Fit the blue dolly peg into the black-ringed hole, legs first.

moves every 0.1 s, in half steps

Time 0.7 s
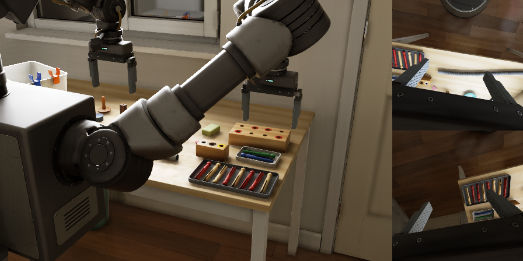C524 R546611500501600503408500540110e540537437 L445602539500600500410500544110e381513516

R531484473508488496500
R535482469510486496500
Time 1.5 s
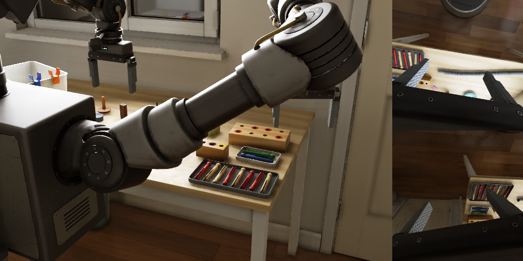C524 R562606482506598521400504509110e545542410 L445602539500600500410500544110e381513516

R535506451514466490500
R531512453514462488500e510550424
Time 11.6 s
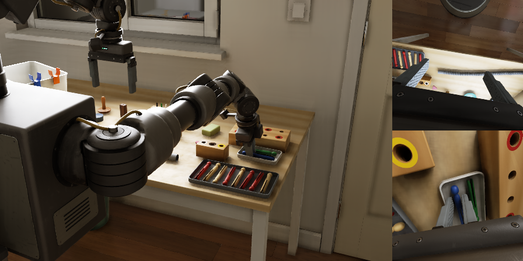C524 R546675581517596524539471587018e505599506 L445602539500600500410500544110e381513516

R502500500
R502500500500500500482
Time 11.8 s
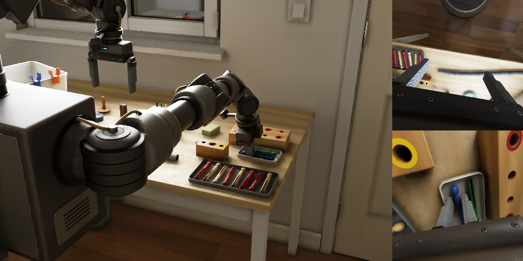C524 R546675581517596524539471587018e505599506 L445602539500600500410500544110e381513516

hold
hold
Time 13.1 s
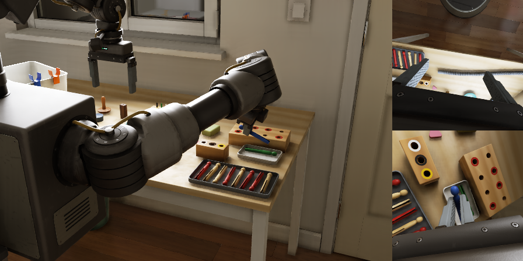C524 R541652579492587548555464575011e534581485 L445602539500600500410500544110e381513516

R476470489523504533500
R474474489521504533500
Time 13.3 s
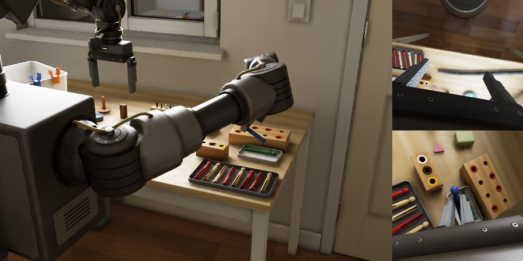C524 R539648578483581555560464571011e541583478 L445602539500600500410500544110e381513516

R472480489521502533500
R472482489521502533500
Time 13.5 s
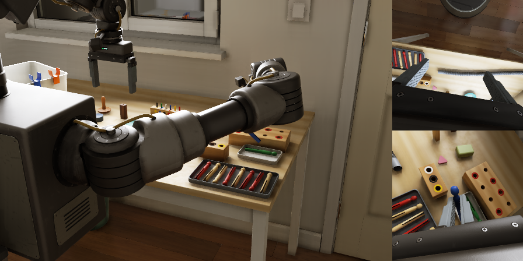C524 R536646577474575561565467568011e545586472 L445602539500600500410500544110e381513516

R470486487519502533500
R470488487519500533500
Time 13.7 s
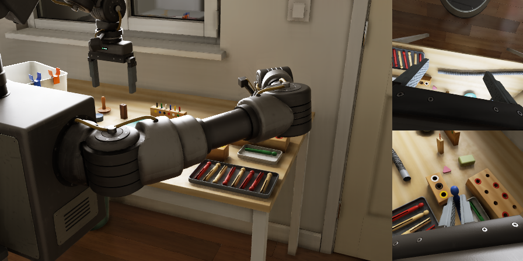C524 R533644575466566567570470565011e549590466 L445602539500600500410500544110e381513516

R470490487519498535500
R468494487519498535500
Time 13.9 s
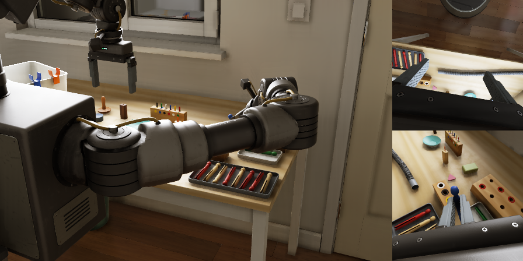C524 R529643574458557571573475564011e551596462 L445602539500600500410500544110e381513516

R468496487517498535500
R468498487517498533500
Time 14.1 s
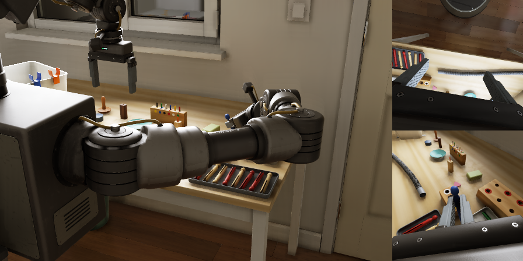C524 R526643573451547574575480563011e553601458 L445602539500600500410500544110e381513516

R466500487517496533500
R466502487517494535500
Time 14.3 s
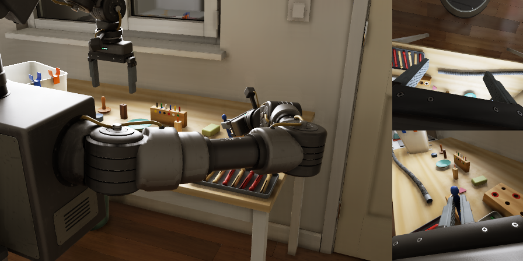C524 R522643571445536575577486563011e553607455 L445602539500600500410500544110e381513516

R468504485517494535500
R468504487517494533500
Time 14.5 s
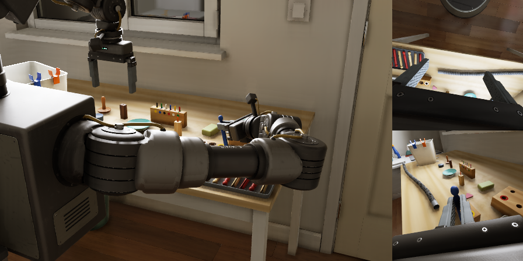C524 R519643570439524576577492564011e553614452 L445602539500600500410500544110e381513516

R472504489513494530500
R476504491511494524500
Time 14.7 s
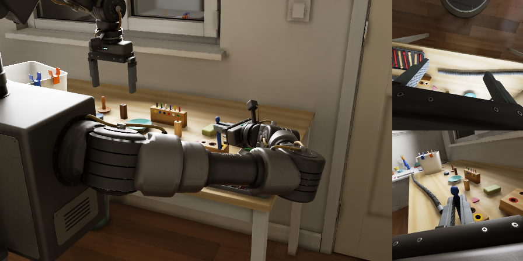C524 R516643568436513575576497565011e552620451 L445602539500600500410500544110e381513516

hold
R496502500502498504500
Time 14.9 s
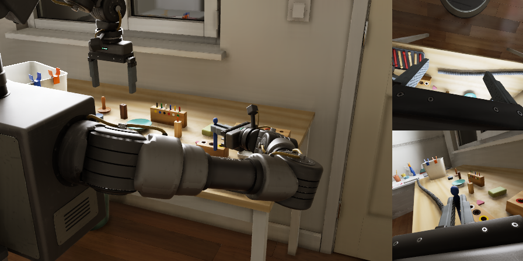C524 R514643568434508575575500566011e551623451 L445602539500600500410500544110e381513516

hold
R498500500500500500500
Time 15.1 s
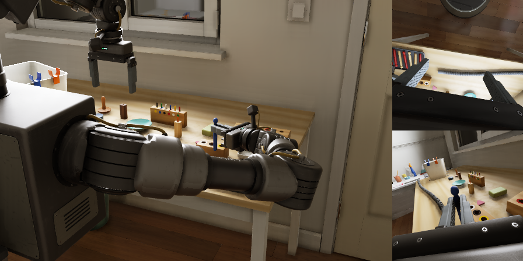C524 R514644568434507574575500567011e551623451 L445602539500600500410500544110e381513516

hold
R500500498
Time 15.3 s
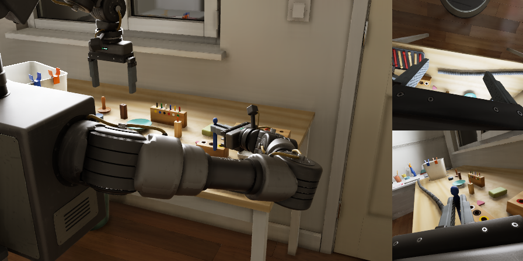C524 R514644568434507575575500566011e551623451 L445602539500600500410500544110e381513516

hold
R500500500
R498500514
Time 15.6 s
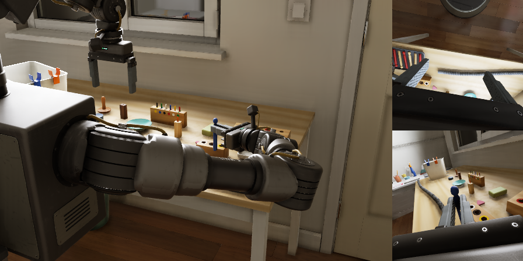C524 R514644568434507575575500566011e551623451 L445602539500600500410500544110e381513516

R497500538
R496500552
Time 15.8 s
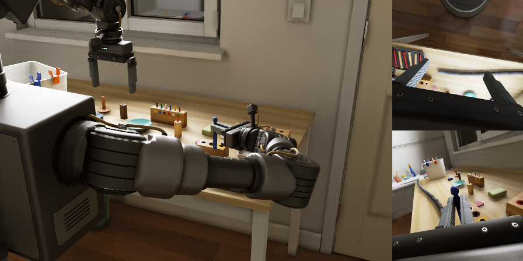C524 R514644571434507574575500567011e549623454 L445602538500600500410500544110e381513516

R496502552500500500500
R495502546
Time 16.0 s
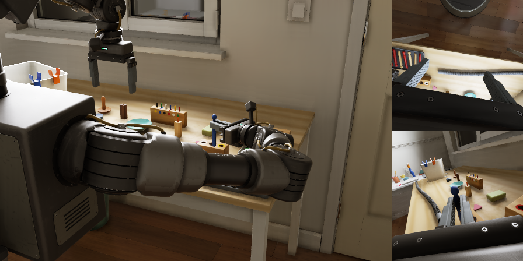C524 R514644577433507574574500567011e547623460 L445602539500600500410500544110e381513516

R497502538502502502500
R499502530
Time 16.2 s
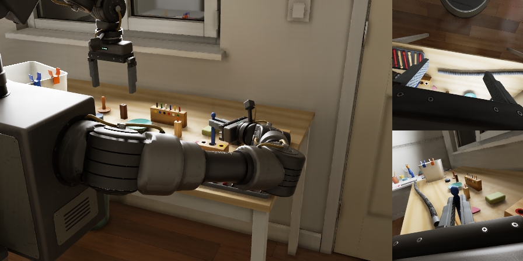C524 R513644581433506574575500567011e544623465 L445602539500600500410500544110e381513516

R499502522
R498504514
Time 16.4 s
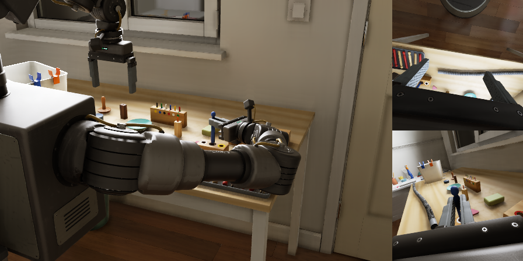C524 R513644583434506575575500566011e543624467 L445602539500600500410500544110e381513516

R500508504
R500510500
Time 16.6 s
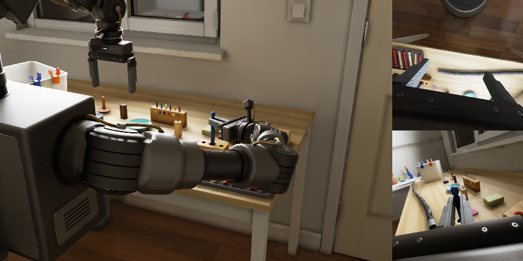C524 R513645584434506575575500566011e542624468 L445602539500600500410500544110e381513516

R500510500
R500512500
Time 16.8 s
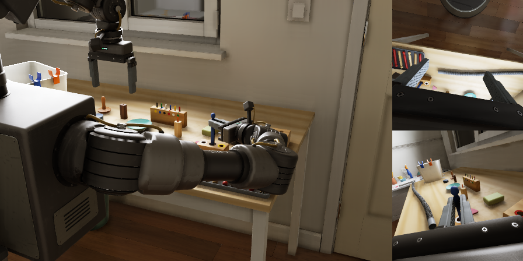C524 R513646584434506575575500566011e542624468 L445602539500600500410500544110e381513516

R500512500
R498510500
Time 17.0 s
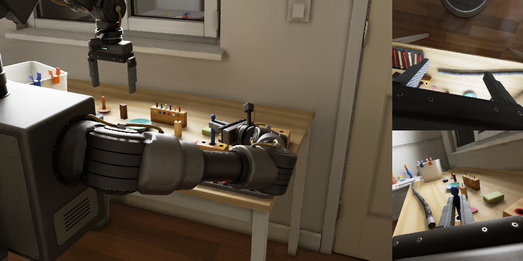C524 R513648584434506575575500566011e541625468 L445602539500600500410500544110e381513516

hold
hold
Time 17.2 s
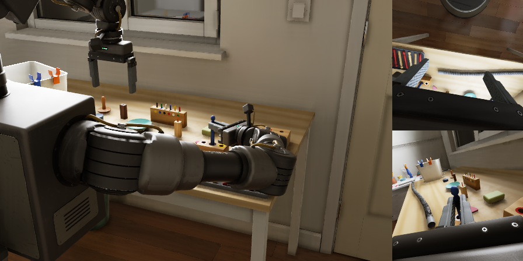C524 R513648584434506575575500566011e541625468 L445602539500600500410500544110e381513516

hold
R500510500
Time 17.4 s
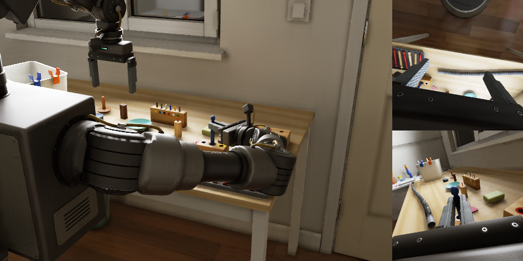C524 R513648584434506575575500566011e541625468 L445602539500600500410500544110e381513516

R500522500
R500526500
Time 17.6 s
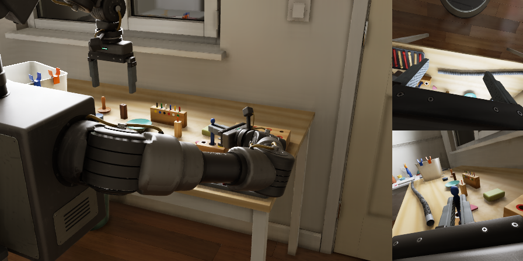C524 R513651584434506575575500566011e540627469 L445602539500600500410500544110e381513516

R500522500
R500520500
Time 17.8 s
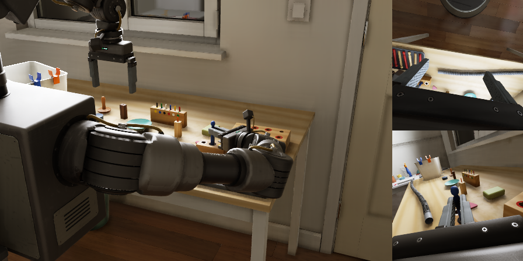C524 R513654584434506575575500566011e540628469 L445602539500600500410500544110e381513516

R500516500
R500510500
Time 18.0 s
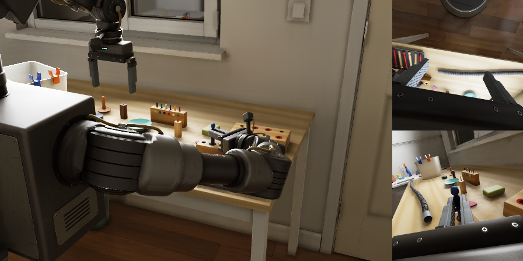C524 R513655584434506575575500566011e539629470 L445602539500600500410500544110e381513516

hold
hold
R500504500498500500523
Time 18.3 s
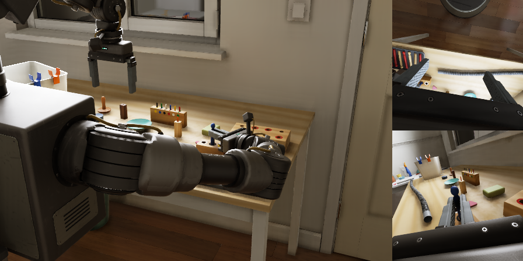C524 R513655584434506575575500566011e539629470 L445602539500600500410500544110e381513516

hold
hold
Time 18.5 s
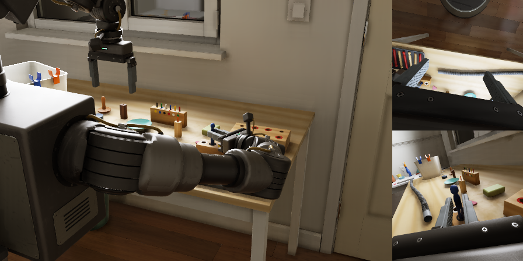C524 R513656584434506575575501566026e539629470 L445602539500600500410500544110e381513516

hold
hold
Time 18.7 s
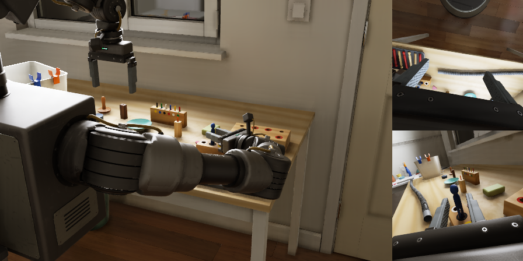C524 R513656584434506575575501566034e539629470 L445602539500600500410500544110e381513516

hold
R506496492500500500516
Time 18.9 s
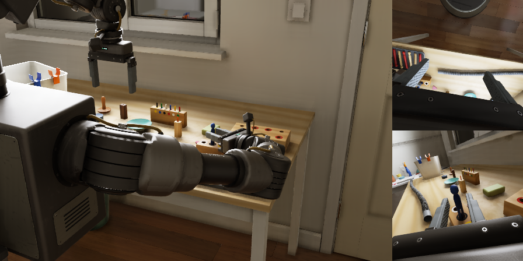C524 R513656584434506575575501566034e539629470 L445602539500600500410500544110e381513516

R517490479
R529476467500500500540
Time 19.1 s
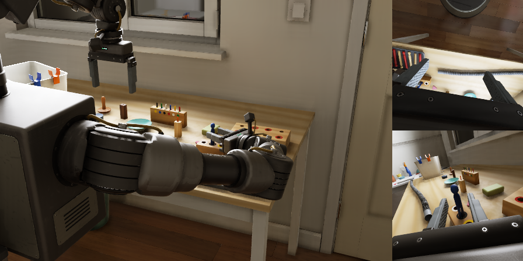C524 R515655582434506575575501566047e540628468 L445602539500600500410500544110e381513516

R537458457502498500530
R539440455502498500540
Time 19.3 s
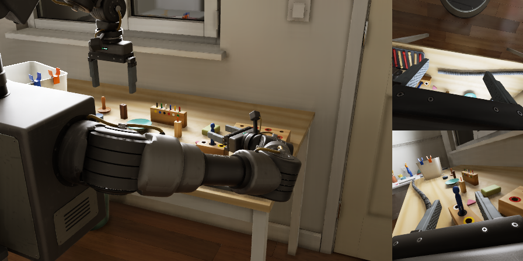C524 R519651578434506575575500566075e544626463 L445602539500600500410500544110e381513516

R539428455500500500534
R533426461
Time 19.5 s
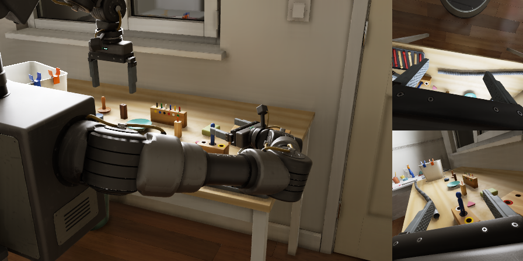C524 R523643573434506575575500566104e549622457 L445602539500600500410500544110e381513516

R525436469
R515454482
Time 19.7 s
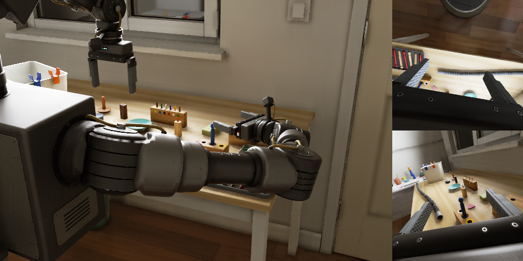C524 R526636570434506575575500566109e551618453 L445602539500600500410500544110e381513516

R506480494
R502494500
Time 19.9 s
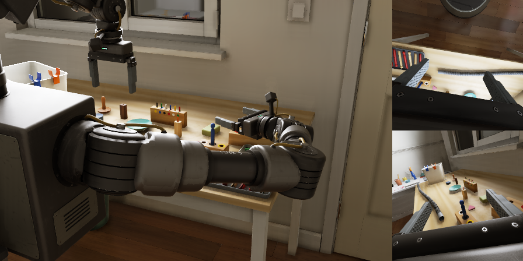C524 R527634569434506575575500566109e552617452 L445602539500600500410500544110e381513516

hold
hold
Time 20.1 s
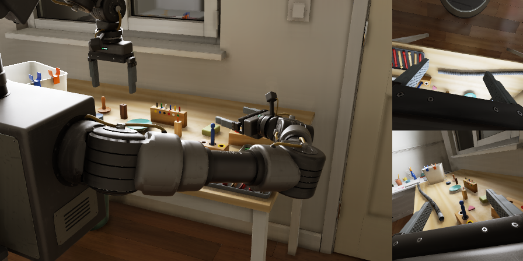C524 R527634569434506575575500566109e552617452 L445602539500600500410500544110e381513516

hold
hold
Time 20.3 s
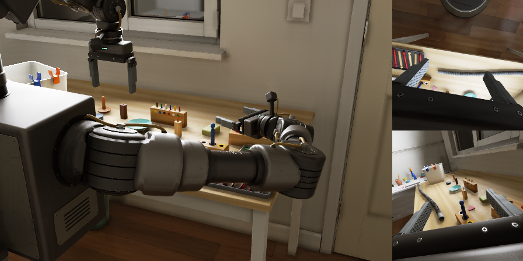C524 R527633569434506575575500566109e552617452 L445602539500600500410500544110e381513516

hold
hold
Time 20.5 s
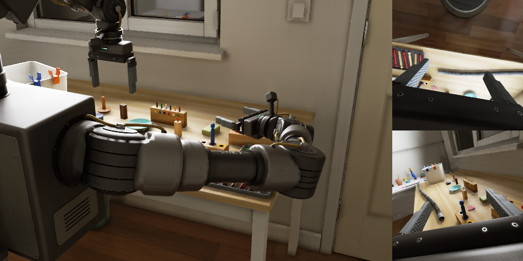C524 R527633569434506575575500566109e552617452 L445602539500600500410500544110e381513516

hold
hold
